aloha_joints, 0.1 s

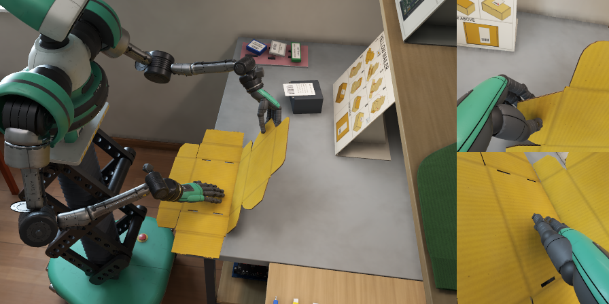R joints -2 29 -29 114 28 -55 -9, 377 -82 785, 4 2 -100, 73 68 4, 30, tips 55 104 75, 27 144 96, 0 154 101, -18 145 97, -39 120 88. L joints 35 25 -19 86 46 -73 52, 589 149 943, -6 -67 -74, -91 -27 33, 6, tips 15 -38 124, 21 -65 124, 4 -53 125, -12 -55 121, -27 -58 109. Torso joints 321. Base. Camera 646 -1051 2000, -11 71 -70, 99 15 -1
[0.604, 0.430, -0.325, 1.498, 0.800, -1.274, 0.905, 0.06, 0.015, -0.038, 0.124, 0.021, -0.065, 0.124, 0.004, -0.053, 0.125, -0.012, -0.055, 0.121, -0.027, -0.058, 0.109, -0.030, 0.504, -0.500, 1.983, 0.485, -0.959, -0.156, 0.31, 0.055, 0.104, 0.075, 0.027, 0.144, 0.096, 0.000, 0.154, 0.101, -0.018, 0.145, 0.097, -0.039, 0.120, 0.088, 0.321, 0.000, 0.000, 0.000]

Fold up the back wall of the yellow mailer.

[0.608, 0.428, -0.326, 1.493, 0.793, -1.275, 0.909, 0.00, 0.016, -0.042, 0.123, 0.021, -0.065, 0.124, 0.004, -0.050, 0.124, -0.012, -0.053, 0.121, -0.027, -0.059, 0.109, -0.014, 0.500, -0.513, 1.965, 0.486, -1.000, -0.155, 0.16, 0.056, 0.103, 0.075, 0.027, 0.144, 0.096, 0.004, 0.139, 0.116, -0.018, 0.145, 0.097, -0.040, 0.123, 0.085, 0.321, 0.000, 0.000, 0.000]
